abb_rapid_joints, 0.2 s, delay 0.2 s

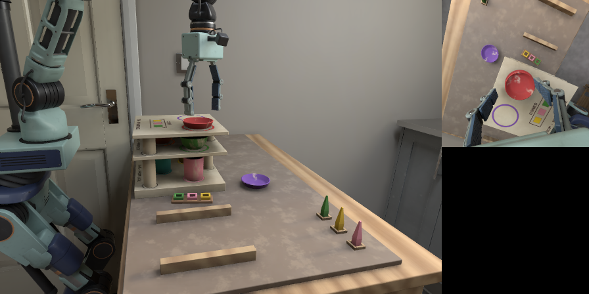R joints 34 26 4 75 -2 78 24, 490 -289 236, 1 -1 -100, -82 -58 0, 94. Torso joints 328. Base. Camera 317 -1043 366, 27 91 -30, 96 -28 2
MoveAbsJ [34.4,26.4,3.7,74.7,-2.1,78.3,24.1], vmax, fine, tool0;
g_MoveTo 94.5;
Set_torso [327.8];
Set_base [0.0,0.0,0.0];

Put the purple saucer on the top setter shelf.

MoveAbsJ [28.4,37.9,3.1,56.0,-4.8,82.2,29.3], vmax, fine, tool0;
g_MoveTo 99.5;
Set_base [0.0,-0.1,0.0];
